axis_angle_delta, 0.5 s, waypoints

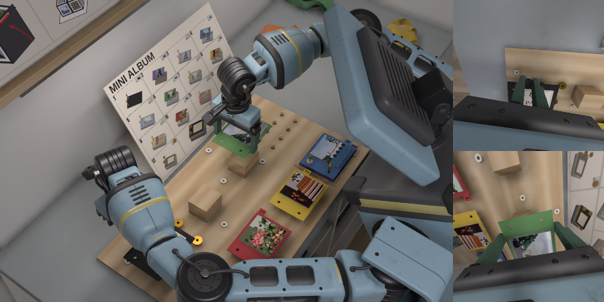R 558 36 123, 0 0 -100, 100 0 0, 99. L 619 379 105, 0 2 -100, -16 -99 -2, 14. Base. Camera 15 846 1224, 37 -53 -76, -82 -58 0

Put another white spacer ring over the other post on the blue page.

right position: 4.0 -6.1 -0.1; rotation: -0.94 -0.22 -0.27 0.1; gripper: 9.6
left position: -10.0 -16.8 0.1; rotation: -0.01 0.01 -1.00 29.1; gripper: 1.0
base: 0.0 0.0 0.0
